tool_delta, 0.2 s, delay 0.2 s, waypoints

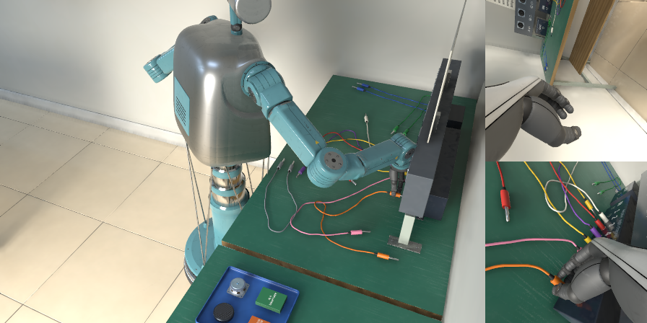R 476 1067 1164, -4 95 -30, 44 28 85, 10, tips 15 32 125, 20 58 126, 4 58 125. L -145 1006 2016, 19 85 50, -94 1 35, 25, tips 15 -27 124, 21 -66 125, 4 -67 125. Base. Camera 1114, -3 62 79, 100 4 0

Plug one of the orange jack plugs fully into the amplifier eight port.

R509499501491485501508t500496499i500507499m500505500 L500500500500500500501t500500500i500499500m500499500 B500500500
